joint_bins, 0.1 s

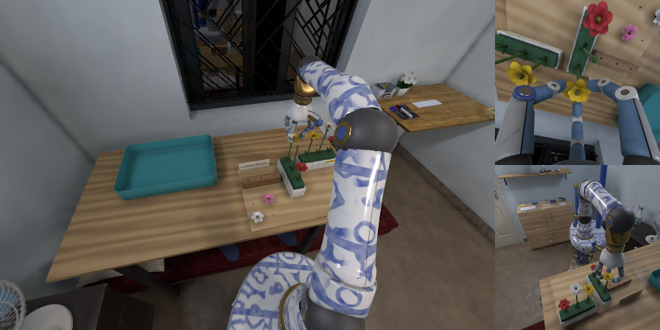R joints 9 38 21 63 -13 81 -86, 616 27 230, 0 1 -100, -11 99 1, 39, tips 0 -28 146, 23 13 146, -24 14 146. Torso joints 475. Base. Camera 18 158 717, 66 6 -75, 9 -100 0

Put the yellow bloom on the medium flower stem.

128 128 128 129 128 127 128 44 128 128 128 128 128 128 128 128 128 128 128 128 128
